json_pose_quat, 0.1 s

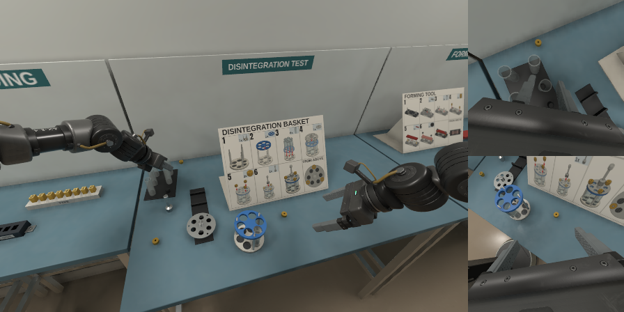R 495 -210 146, 28 55 -79, 89 -46 0, 110. L 705 335 94, 54 -20 -82, -35 -94 0, 42. Base. Camera 138 8 584, 80 7 -59, 9 -100 0
{"right": {"position": [0.495, -0.210, 0.146], "rotation": [0.170, -0.809, -0.490, -0.276], "gripper": 0.110}, "left": {"position": [0.705, 0.335, 0.094], "rotation": [0.054, 0.937, -0.170, 0.299], "gripper": 0.042}, "base": [0.000, 0.000, 0.000]}

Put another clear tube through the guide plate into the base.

{"left": {"position": [0.705, 0.334, 0.092], "rotation": [0.054, 0.937, -0.170, 0.300]}}
